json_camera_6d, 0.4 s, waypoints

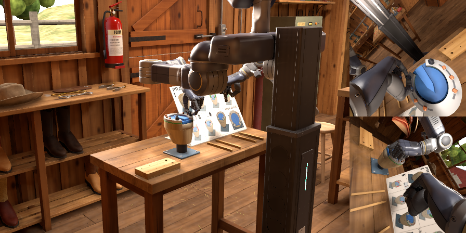R 241 -80 1799, -16 89 42, -99 -14 -10, 0, tips 21 44 80, 17 48 125, 7 44 74, -10 40 66, -22 39 60. L 74 -4 1705, 1 97 25, -61 -19 77, 3, tips 18 -33 106, 18 -58 108, 6 -44 63, -10 -43 56, -22 -42 51. Base. Camera 1394, -1 -97 -25
{"right": {"position": [0.241, -0.080, 1.799], "rotation": [0.027, 0.432, -0.901, -0.986, -0.137, -0.095], "gripper": 0.000, "thumb": [0.021, 0.044, 0.080], "index": [0.017, 0.048, 0.125], "middle": [0.007, 0.044, 0.074], "ring": [-0.010, 0.040, 0.066], "little": [-0.022, 0.039, 0.060]}, "left": {"position": [0.074, -0.004, 1.705], "rotation": [-0.794, 0.161, -0.586, -0.608, -0.191, 0.771], "gripper": 0.003, "thumb": [0.018, -0.033, 0.106], "index": [0.018, -0.058, 0.108], "middle": [0.006, -0.044, 0.063], "ring": [-0.010, -0.043, 0.056], "little": [-0.022, -0.042, 0.051]}, "base": [0.000, 0.000, 0.000]}

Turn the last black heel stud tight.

{"right": {"position": [0.241, -0.080, 1.799], "rotation": [0.027, 0.433, -0.901, -0.986, -0.136, -0.095], "gripper": 0.000, "thumb": [0.021, 0.044, 0.080], "index": [0.017, 0.048, 0.125], "middle": [0.007, 0.044, 0.074], "ring": [-0.010, 0.040, 0.066], "little": [-0.022, 0.039, 0.059]}, "left": {"position": [0.074, -0.004, 1.705], "rotation": [-0.792, 0.159, -0.589, -0.610, -0.194, 0.768], "gripper": 0.000, "thumb": [0.017, -0.035, 0.105], "index": [0.019, -0.054, 0.106], "middle": [0.006, -0.044, 0.063], "ring": [-0.011, -0.042, 0.057], "little": [-0.021, -0.041, 0.052]}, "base": [0.000, 0.000, 0.000]}
